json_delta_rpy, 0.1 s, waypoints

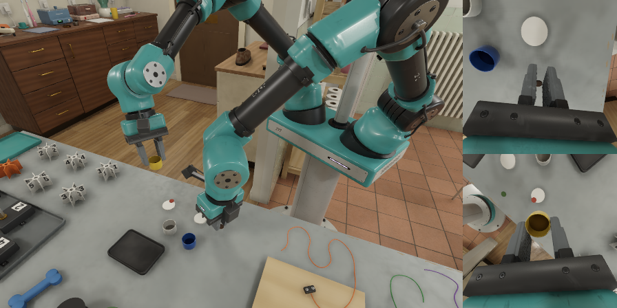R 726 -99 937, 4 37 -93, 99 -11 0, 31. L 666 94 837, 0 -13 -99, -100 -2 0, 13. Camera 894 404 1320, -52 -61 -60, -78 63 3

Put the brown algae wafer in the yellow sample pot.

{"right": {"position": {"x": 0.2, "y": -0.7, "z": -0.9}, "grip": 0.30}, "left": {"position": {"x": 6.1, "y": -3.6, "z": 19.8}, "rotation": {"roll": -4.9, "pitch": 0.2, "yaw": -0.6}}}
